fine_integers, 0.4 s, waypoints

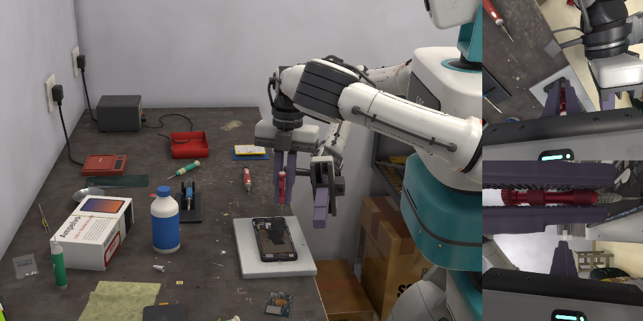R 311 -2 86, 15 99 -6, -16 -3 -99, 0. L 380 -124 73, 2 7 -100, -97 25 0, 11. Base. Camera 432 973 646, 3 -91 -41, -100 -4 1
31064,-242,8639,-16081,2460,37,0,37985,-12370,7344,-18852,24345,726,1121,0,0,0

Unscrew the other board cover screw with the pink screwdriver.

31088,-262,8614,-16082,2460,35,19,37730,-12400,8369,-16777,25791,639,0,0,4,-4
